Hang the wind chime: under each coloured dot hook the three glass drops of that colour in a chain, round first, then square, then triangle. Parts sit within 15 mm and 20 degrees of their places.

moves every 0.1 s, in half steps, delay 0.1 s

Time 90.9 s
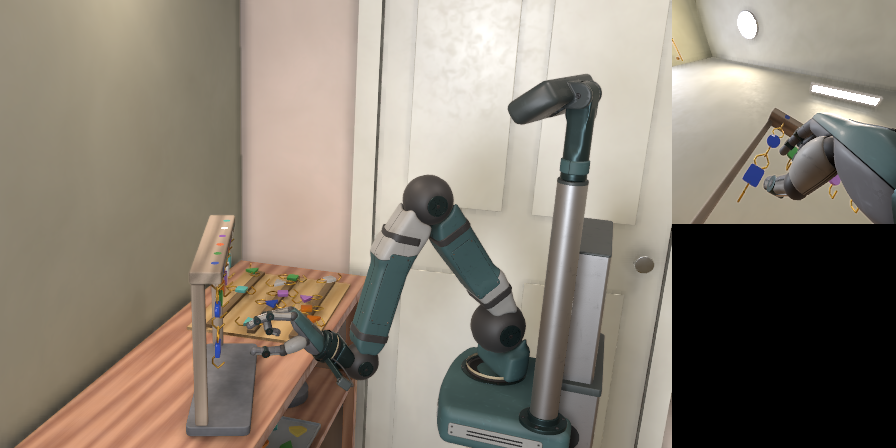C517 R469658574406514470486401499023t515520625i515574626m506543574e551596603

R485514607509526486500
R486516624510532484500
R486520635509534480500
R487520638508534477500
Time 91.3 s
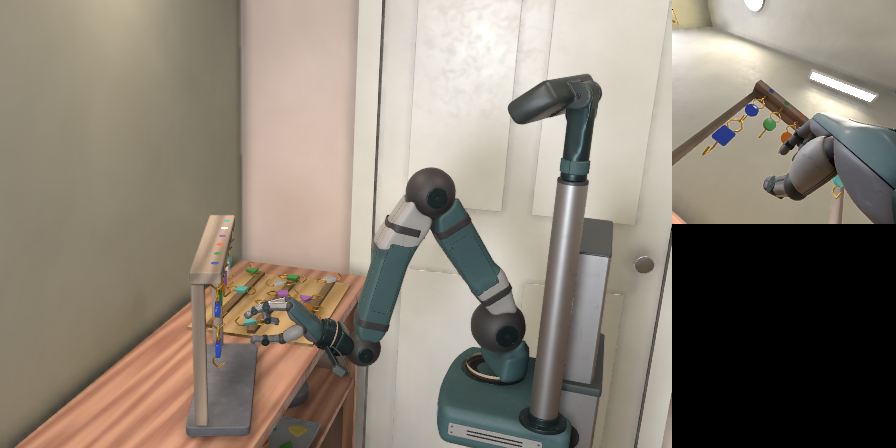C517 R466662593404523486477403497024t515520625i515574626m506543574e553594609

R489520638509534475500
R492520637509534475500
R496520638508534471500
R499520640505532468500
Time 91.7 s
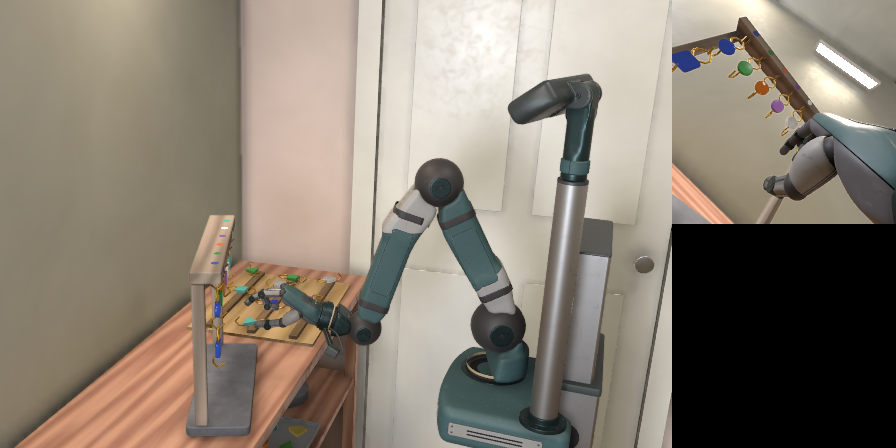C517 R464667625410541513459409499024t515520625i515574626m506543574e560590619

R503518641504532463500
R507520641503530461500
R514520641501530456500
R518520642500528453500
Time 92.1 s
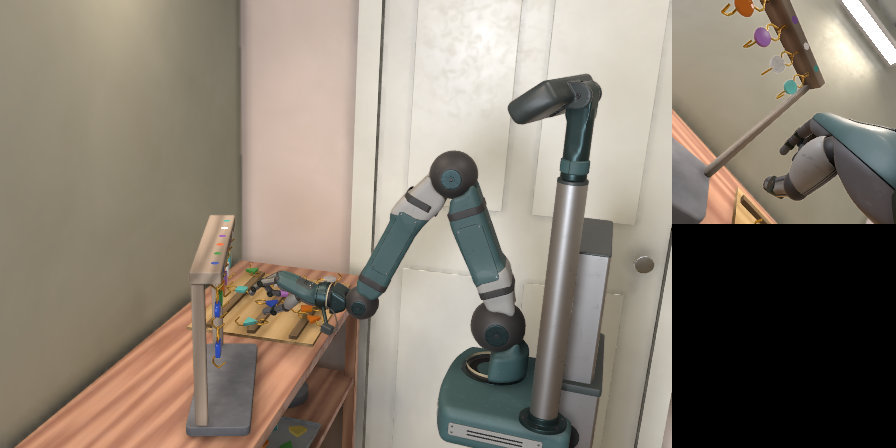C517 R465672649425559530440420506024t515520625i515574626m506543574e567588623

R519518643500526453500
R518516642497524454500
R517512644496522456500
R516510646496518456500
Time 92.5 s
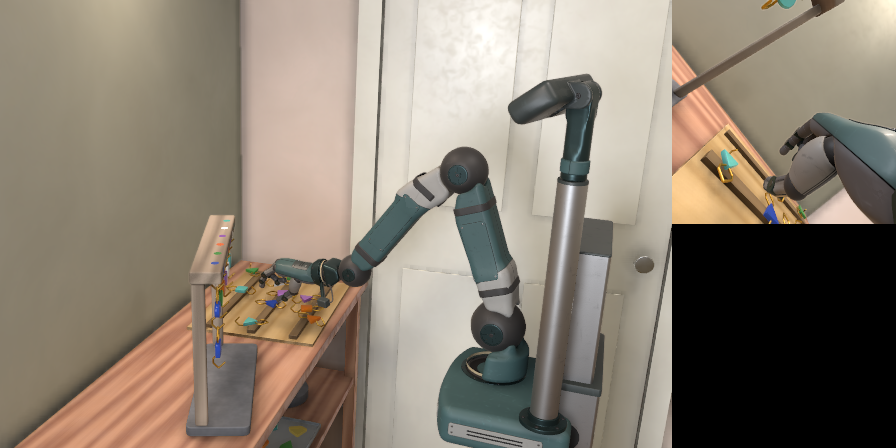C517 R469677677453579540421443520024t515520625i515574626m506543574e572587626

R514510645496516458500
R512508644497512461500
R511506644496510464500
R508506639495508466500
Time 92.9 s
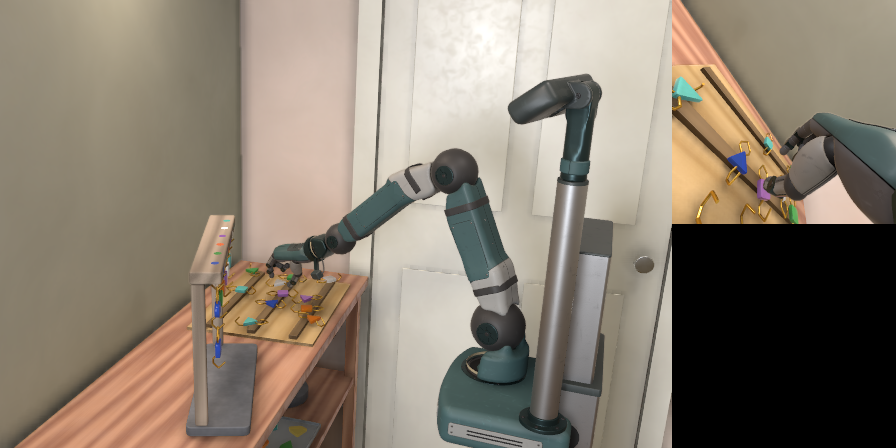C517 R472679706482590541410468531024t515520625i515574626m506543574e567590635

R508510626495506471500
R508514609495504477500
R508518586498502482500
R507520564498502489500
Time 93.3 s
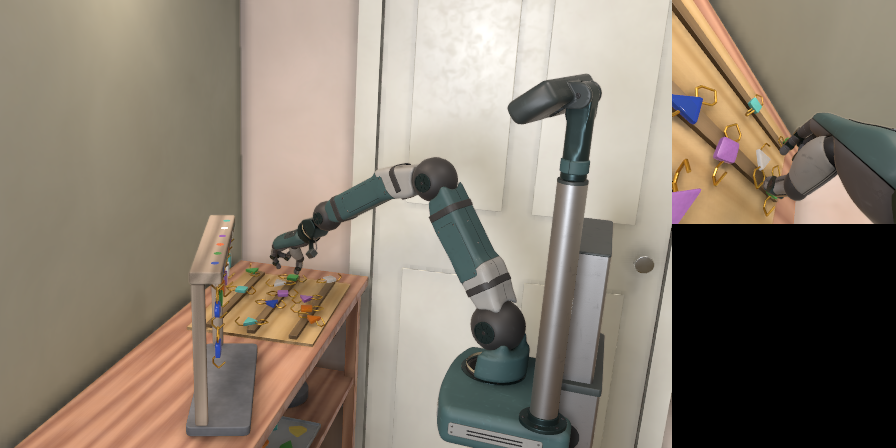C517 R475682731503593537407489535024t515520625i515574626m506543574e559598649

R506520542498502493500
R504518525
R502512511
hold
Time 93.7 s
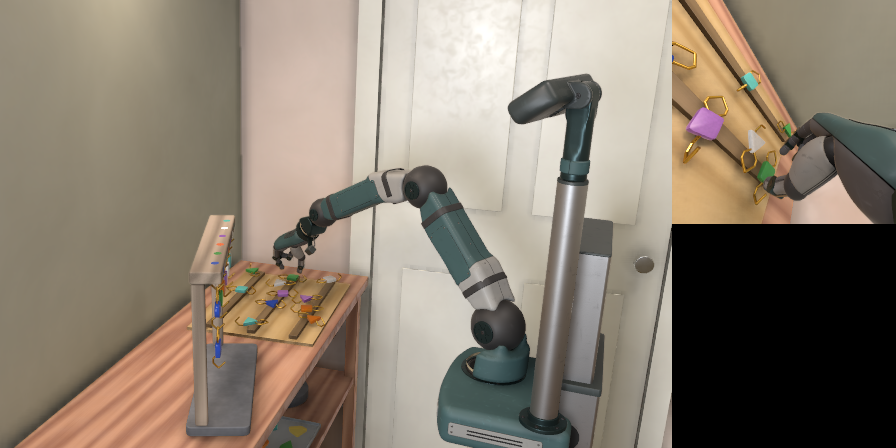C517 R476686740510593536407496537024t515520625i515574626m506543574e556604655

hold
hold
R501508503
R504518508500500500500
